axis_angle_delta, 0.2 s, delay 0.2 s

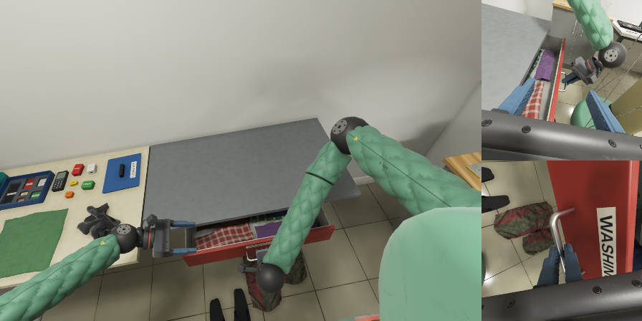R 469 42 665, 57 -7 -82, 81 -9 58, 10. L 538 263 869, -11 -92 -38, -99 12 0, 81. Base. Camera 145 148 1645, 64 -13 -75, -28 -96 -7

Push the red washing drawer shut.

right position: 4.8 -0.6 0.1; rotation: -0.07 -0.99 -0.14 4.7; gripper: 0.7
left position: 0.0 0.0 0.0; rotation: -0.33 0.76 -0.56 0.1
base: 0.0 0.0 0.0
